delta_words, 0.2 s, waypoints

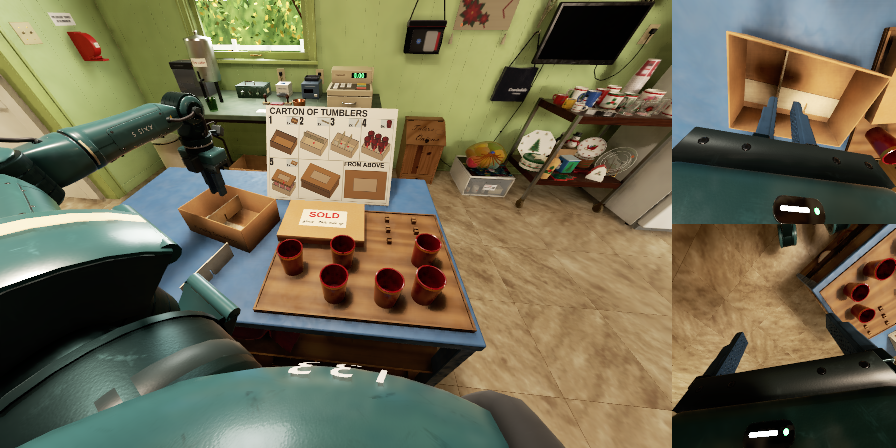R 361 113 69, 0 100 0, -82 0 57, 110. L -329 351 526, 0 100 0, 92 0 -39, 20. Base. Head 35 42. Camera 469, 0 67 74, 100 0 0

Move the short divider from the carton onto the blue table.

R right 0 L left 3 down 3 away 14 tipaway 1 B500500500
